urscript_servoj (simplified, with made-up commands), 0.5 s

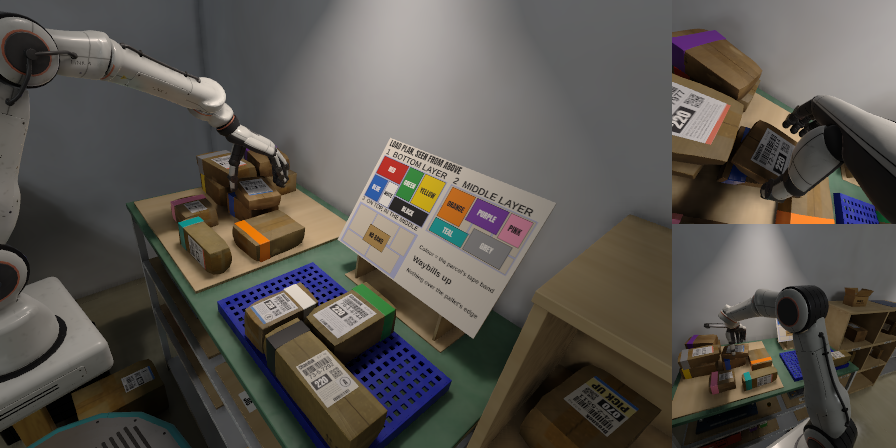R joints -14 20 94 -43 44 41, 724 105 140, -1 -1 -100, 95 -32 -1, 117, tips 21 -3 177, 30 136 178, 5 135 178, -18 136 173, -39 133 153. Torso joints 476. Base. Camera 67 -735 625, 68 53 -51, 65 -76 8
servoj([-0.2372, 0.3466, 1.6478, -0.7543, 0.7761, 0.7163])
rq_move(36)
set_thumb([0.021, -0.003, 0.177])
set_index([0.030, 0.136, 0.178])
set_middle([0.005, 0.135, 0.178])
set_ring([-0.018, 0.136, 0.173])
set_little([-0.039, 0.133, 0.153])
set_torso([0.476])
set_base([0.000, 0.000, 0.0000])

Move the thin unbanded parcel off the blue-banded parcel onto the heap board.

servoj([-0.2376, 0.3691, 1.6869, -0.7836, 0.7133, 0.7943])
set_thumb([0.021, -0.002, 0.177])
set_middle([0.005, 0.136, 0.178])
set_ring([-0.018, 0.137, 0.173])
set_little([-0.040, 0.138, 0.150])
set_base([0.000, 0.000, 0.0001])
